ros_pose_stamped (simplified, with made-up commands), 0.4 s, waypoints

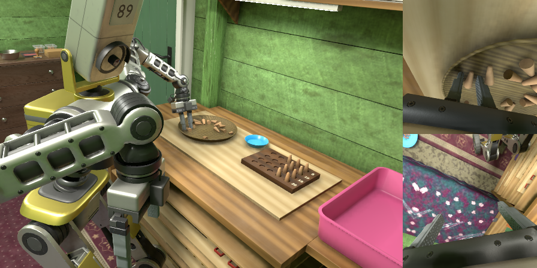R 318 -346 254, 0 0 -100, 0 100 0, 110. L 154 562 33, 27 -24 -93, 67 74 0, 25. Base. Camera 487 -716 636, -18 88 -43, 97 23 6
right_pose: {position: {x: 0.3182, y: -0.3465, z: 0.2538}, orientation: {x: 0.000, y: -1.000, z: 0.000, w: 0.000}}
right_gripper: {position: 0.1100}
left_pose: {position: {x: 0.1536, y: 0.5624, z: 0.0325}, orientation: {x: 0.352, y: 0.918, z: -0.065, w: 0.171}}
left_gripper: {position: 0.0252}
base: {forward: 0.0000, left: 0.0000, turn_left: 0.000}

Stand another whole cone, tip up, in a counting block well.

right_pose: {position: {x: 0.3181, y: -0.3465, z: 0.2538}, orientation: {x: 0.000, y: -1.000, z: 0.000, w: 0.000}}
left_pose: {position: {x: 0.1536, y: 0.5625, z: 0.0315}, orientation: {x: 0.352, y: 0.918, z: -0.065, w: 0.171}}
left_gripper: {position: 0.0112}
